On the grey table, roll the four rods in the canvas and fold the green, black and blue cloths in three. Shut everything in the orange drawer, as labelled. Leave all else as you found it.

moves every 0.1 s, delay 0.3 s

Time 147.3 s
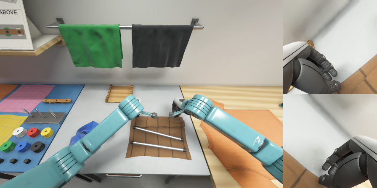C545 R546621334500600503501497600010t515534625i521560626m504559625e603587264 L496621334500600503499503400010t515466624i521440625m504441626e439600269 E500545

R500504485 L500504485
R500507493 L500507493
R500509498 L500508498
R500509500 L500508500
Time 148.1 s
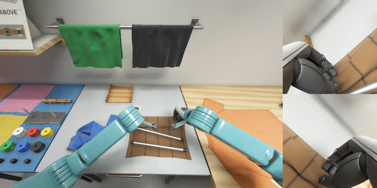C545 R546624324500600502501498600010t515534625i521560625m504559625e606589258 L495624324500600502499502400010t515465624i521440625m504441626e437604263 E500545

R500500509 L500500509
R500500509 L500500509
R500501509 L500500510
R500501509t501500500 L500500509
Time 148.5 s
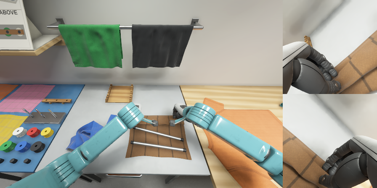C545 R546624328500600502501498600010t515534625i521560625m504559625e605589260 L496624328500600502499502400010t515465624i521441625m504441626e438603265 E500545

R500501509 L500501509i501500500
R500501509 L500501509
R500501509 L500502509
R500501509 L500502509i500499501
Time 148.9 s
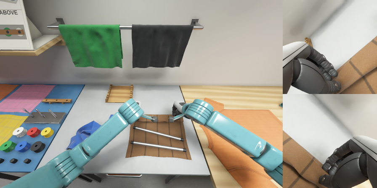C545 R546624332500600502501498600010t515534625i521559625m504559625e604589262 L496624332500600502499502400010t515466624i521441625m504441625e439602267 E500545

R500502509 L500502510m500499500
R500502509 L500502510
R500502509 L500502509e499496506
R500502509t500499500 L499503509t500501500
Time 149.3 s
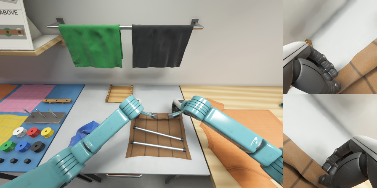C545 R546623336500600502501498600010t515534624i521559625m504559625e602588264 L496623336500600502499502400010t515465624i521441626m504441625e440601269 E500545

R500501509e499496505 L499503509
R500500509 L500502509
R500500509 L501500509
R500500509 L500501508
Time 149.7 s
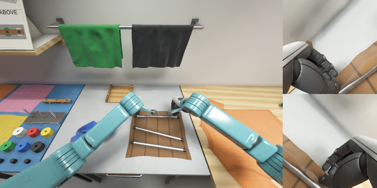C545 R546624339500600502501498600010t515535624i521559625m504559625e601588266 L496624340500600502499502400010t515465624i521440626m504440625e440599272 E500545

R500500510 L500501509
R500501510 L500501509
R501502509 L500502509t501500500
R501501508 L499501509
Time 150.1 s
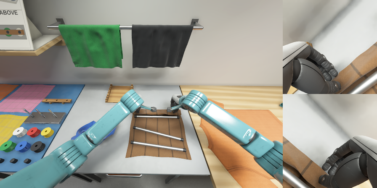C545 R546624343500600502501498600010t515534624i521559625m504559625e600587268 L496624344500600502499502400011t515466624i521440626m504440625e441598273 E500545

R500497506 L499498506
R500493503 L500493503t501501501
R500489501 L500489501
R500489500 L500489501t499500500
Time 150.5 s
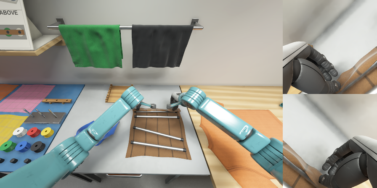C545 R546623347500600502501498600009t515535624i521559625m504559625e598586270 L496623348500600502499502400010t515465624i521440626m504440625e442596275 E500545

R500494500 L500494501
R500498501
hold
hold
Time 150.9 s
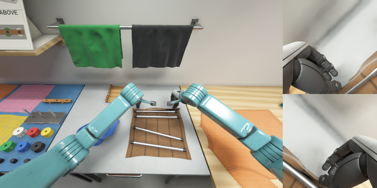C545 R546619347500600503501497600010t515534624i521559625m504559625e598585271 L496619348500600502499502400011t515466625i521440626m504440625e443595277 E500545

R500499494493500500500t500497500i500503500m500503500 L500498494494500500500t500502500i500498499m500498500
R500498489487500500500t500492500i500507500m500507500 L500497488487500500500t500507500i500493499m500493500
R500497487484500501500 L500497485484500500500e503490511
R500498486484499500500 L500498485484501500500e499487514
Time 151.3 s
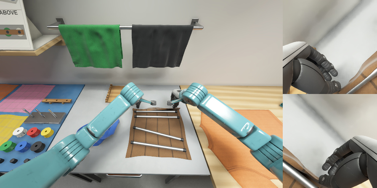C545 R546619347500600501501499600010t515534624i521560625m504560625e598585272 L496619348500600501499501400011t515466624i521440626m504440625e443594277 E500545

R499498486484499500500 L500497486484500501500e498485514
R499498487485500500500 L500498487485500501500e499486512
R500502491489500500500 L500502491490500500500e497491508
R500506496495500500500 L499506495495500500500e496496503
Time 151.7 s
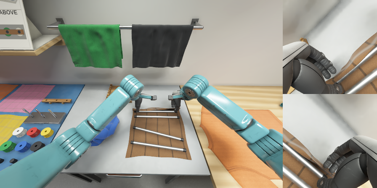C545 R546618340500598478501522598024t515527624i521566625m504566625e596583275 L496618340500598478498478402024t515472624i521434625m504434625e444591281 E500545

R500508498 L500507498e496499501
R500508500 L500508500e496499501
R500506504 L500506504e496496503
R500502508 L500502508e498493506
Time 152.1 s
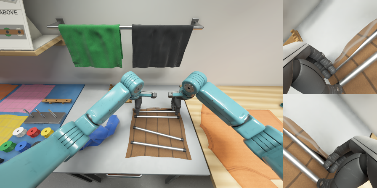C545 R546619337500594466501534594025t515527624i521566625m504566625e594582277 L496619337499594466499466406024t515473624i521433625m504433625e443587284 E500545

R500500510500500500500 L500501510e499492507
R500501511 L500501510e500492506
R500501510 L500500510e501493505
R500501510 L500500509
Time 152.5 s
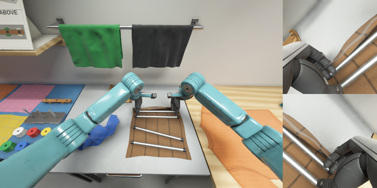C545 R546621339500594466501534594025t515527624i521566625m504566625e593582278 L496621339499594466499466406024t515473624i521433625m504433625e441585286 E500545

R500501510 L500501510
R500501510 L500501510
R500503507 L500503506
R500505503 L500505502
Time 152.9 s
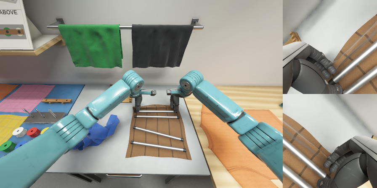C545 R546621343500594466501534594025t515527624i521566625m504566625e591581280 L496621343499594466499466406024t515473624i521433625m504433625e442582288 E500545

R500506500 L500506500
R500506499 L501506499
R500504496 L500504497
R500501493 L500502493
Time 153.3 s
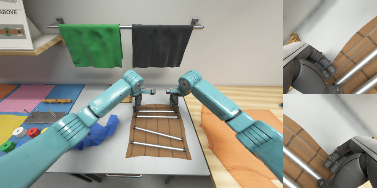C545 R546623346500594466501534594025t515527624i521566625m504566625e589580281 L496623345499594466499466406024t515473624i521433625m504433625e443581289 E500545

R500500491 L500500491
R500500491 L500500492
R501500491 L500500492
R500500490 L500501492
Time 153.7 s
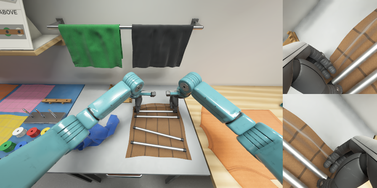C545 R546624344500594466501534594025t515527624i521566625m504566625e590581280 L496624343499594466499466406024t515473624i521433625m504433625e443582288 E500545

R500500490 L500500492
R500500491 L500500492
R500500491 L500500491e494502498
R500500491 L499500491e493500500
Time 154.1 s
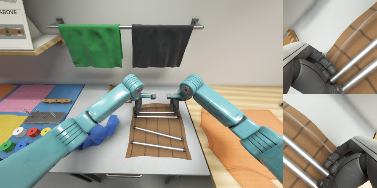C545 R546624339500594466501534594025t515527624i521566625m504566625e592583278 L496624340499594466499466406024t515473624i521433625m504433625e441584286 E500545

R500500491 L499500492e493499500
R500500491 L500500493e494499500
L501500495e496499500
R500501498 L500500498
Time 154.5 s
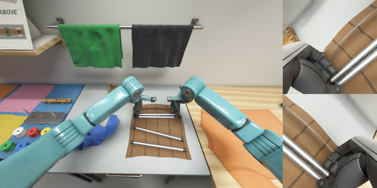C545 R546624336500594466501534594025t515527624i521566625m504566625e594584276 L496624336499594466499466406024t515473624i521433625m504433625e439585285 E500545

hold
hold
R500496501 L500497501
R500492501t500503500i500497500m500498500 L500493501t500497500i500501500m500503500e497494505
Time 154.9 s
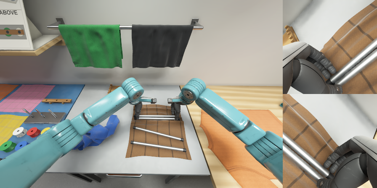C545 R546624334500594466501534594025t515527624i521566625m504566625e595584274 L496624334499594466499466406024t515473624i521433625m504433625e437585285 E500545

R499490499t500505500i500495500m500496500 L501490499t500495500i500503500m500505500e495492506
R498490496502500500500i500495500m500496500 L501490496502500500500t500495500m500505500e493493504
R497489492508500500500t500504500i500494500m500496500 L501489491508500500500t500495500i500504500m500505500e487497501
R497488487514500500500t500504500m500496500 L501488487513500500500t500496500i500504500m500504500e484502497
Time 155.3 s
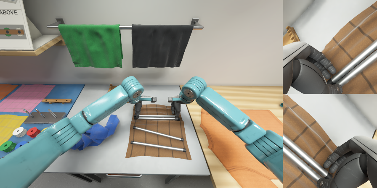C545 R546622334500594466501534594022t515528624i521565626m504565625e595584275 L496622334499594466499466406022t515471624i521434625m504435625e437584286 E500545

R495487483516500500500m500496500 L502487483515500500500e486506494
R495488483515500500500i500497499m500499500e514501485 L502488482515500499500i500504500e489507493
R497493489509500500500t500506498i500495498m500498499 L501493489509500499500t501497499i500501500m500501500
R499498496503500500500t499500500i500499500m500500501 L500498496503500500500t500499500i500501500
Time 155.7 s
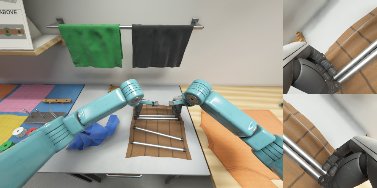C545 R545617330500598480501520598011t516533624i521559626m504560625e599584272 L496617331499598480499480402011t515466624i521439625m504441625e432583287 E500545

Rt500503499i500499500m500499500 Li500501500
Rt500504499i500498500m500498500 Lt500501500
Rt500499501i500502501m500499500 Lt500501500 B499500500
B490500500
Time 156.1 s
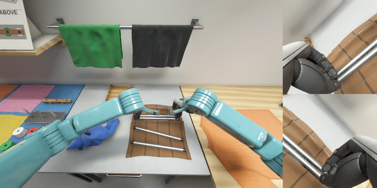C545 R544615327500600491501509600006t515536624i521556625m504559625e603585267 L497615327500600492499492400008t515464624i521441625m504442625e429584285 E500545

Rm500501500 B476499500
B464498500
R500498498 B462499500
B470499500
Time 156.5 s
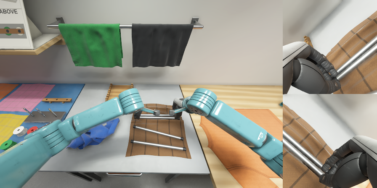C545 R544615326500600491501509600007t515536624i521557626m504558625e603585268 L497615327500600491499491400008t515465624i521442625m504442625e429584285 E500545

B486499500
hold
hold
hold
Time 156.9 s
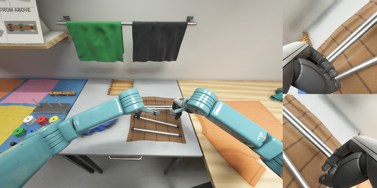C545 R544615327500600491501509600008t515535625i521558626m504558625e603585269 L497615327500600491499491400008t515465624i521442625m504442625e429585287 E500545

hold
hold
hold
R499503488504500500500t500501500i500499499m500499500 L500502490504500500500
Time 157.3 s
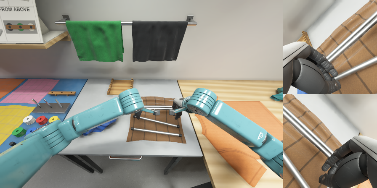C545 R544615327500600491501509600008t515535625i521558626m504558625e603585268 L497615327500600491499491400008t515465624i521442625m504442625e429584285 E500545

R498505476509500500500 L500505480508500500500
R498506471510500500500 L499506475510500500500
R498506472510500500500 L499506475509500500500
R498506472510500500500 L499507476509500500500
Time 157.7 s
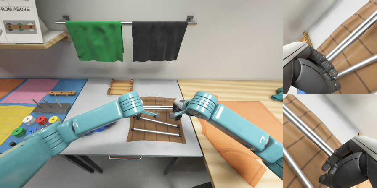C545 R543616323500600495501505600007t515536625i521557625m504558625e603585266 L496615324500600495499495400008t515465624i521442625m504442625e428585284 E500545

R498506471510500499500 L500506476509500500500
R498507471510500499500 L500506476509500501500e497508491
R498507474509500500500 L500507477509500501500e498507492
R498506482506500500500 L500506485506500500500
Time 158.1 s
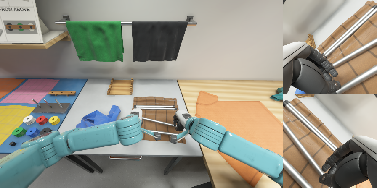C545 R542618312500599511501489599006t515536625i521557625m504557625e608589255 L496618314501600510499510400008t515465624i521442625m504442625e425590279 E500545

R499506492503500500500 L500506493503500500500
R500507498502500500500 L500507498
R500508500 L500507500501500500500
R500507500 L500507500
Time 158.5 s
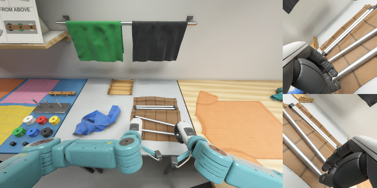C545 R542620303500597522501478597006t515536625i521557625m504557625e610591246 L496620307500598521499521402008t515465624i521442625m504442625e424594275 E500545

R500506500501500500500 L500507500
R500507500 L500507500501500500500
R500507500501500500500e501499500 L500507500
R500507499 L500507500
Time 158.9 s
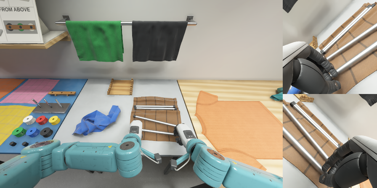C545 R542623303500597524501476597006t515536625i521557625m504557625e611592244 L496624307500598522499522402008t515465624i521442625m504442625e423595274 E500545

R500506500501500500500 L500506500
L500503500501500500500
R500502500
hold
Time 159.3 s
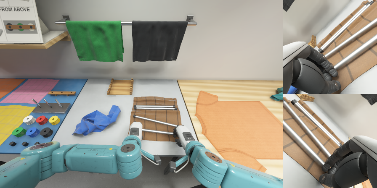C545 R542626303500597525501475597006t515536625i521557625m504557625e611592243 L496626307500597523499523403008t515465624i521442625m504442625e423595273 E500545

hold
Lt500501501
R500502501498500500500t500496500i500503500m500502500 L500502501499500500500t500503501i500498500m500498500
R500501502496500500500 L500502502497500500500t500504501
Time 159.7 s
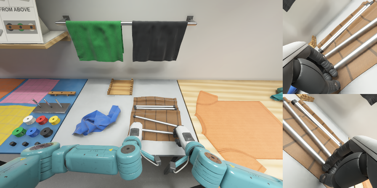C545 R542627303500597526501474597005t515537624i521557625m504557625e611592242 L496627307500597524499524403007t515464624i521442625m504442625e423596272 E500545

R500501504495500500500t500492500i500504500m500504500 L499502503495500500500t501507501i500497500m500496500
R500501504495500500500t500492501 L499502503496500500500t501507501
R500501504495500500500t501490501i500504501m500505501 L499502503497500501500t501509500i500496500m500496500
R500501503496500500500t501491501m500505501 L500502503497500501500t501509500
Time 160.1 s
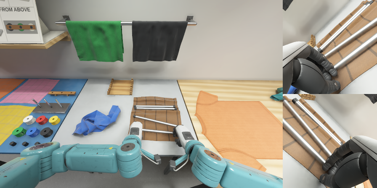C545 R542627303500597522501478597008t515536624i521559625m504559625e611592243 L496626307501598521499521402010t515465624i521440625m504440625e423596273 E500545

R501501503496500500500t501489501i500505501m500507501 L500502503497500500500t500510500i500496500m500497500
R501501503497500500500i500503500m500504500 L500502502497500500500t500509501
R500502503498500500500t500490501i500505500m500505500 L500502502497500500500t500510501i500497500m500496500
R500502503498500500500t500492500m500504500 L500502502t500509501m500497500
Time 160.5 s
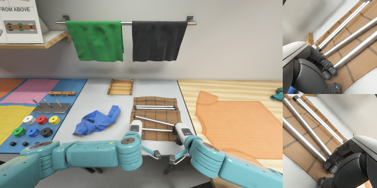C545 R541627304500599516501484599020t515529624i521563626m504564625e610592246 L496627308500599516499516401019t515470624i521436625m504436625e423595273 E500545

R500502503497500500500t500491500i500504500m500505500 L500502502498500500500t500510501i500496500m500496500
R500502502t500492500 L500502502t500509501
R500502502498500500500t500491500i500504500m500505500 L500502502498500501500t500510501i500496500m500496500e500497503
R500502502m500504500 L500502502e500497503
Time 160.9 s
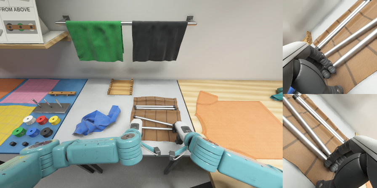C545 R542626306500599513501487599031t515522624i521568626m504569625e610591248 L496626309501599513499513401028t515476624i521433625m504433625e423595274 E500545

R500501503499500500500t500492500i500505500m500506500 L500502501499500500500t500508500i500497500m500496500e500499502
R500501503499500500500m500504500 L500503501499500500500
R500501503499500500500t500493500i500505499m500504500 L500503502499500500500t500507500i500496500m500497500
R500501502 L500502502
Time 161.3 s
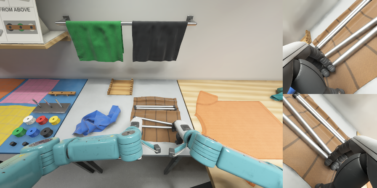C545 R542627307500599510501490599042t515516624i521573626m504574625e609591249 L496626310500599511499511401038t515482625i521429625m504428625e423594275 E500545

R500501502499500500500t500494501i500504500m500505501 L500502502499500500500t500507500i500496500m500496500
R500502503m500505500 Lt501505500m500497500
R501501503499500500500t500495500i500504500m500505500 L500502502t501506500i500496500m500496500
R501502502m500504500 L500502502
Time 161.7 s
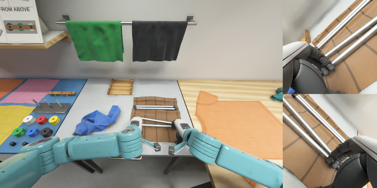C545 R541626308500600509501491600052t515511624i521578625m504578625e609591250 L496626311500600509499509400046t515486624i521425625m504425625e423593276 E500545

R501502503499500499500t501495500i500505500m500506500 L500502502499500500500t501505500i500496500m500496500
R500501503t500497500i500503500m500504500 L500502502
R500501503t500496500i500504500m500505500 L500502502t501505500i500497500m500496500
R500501503i500503500 L500502501
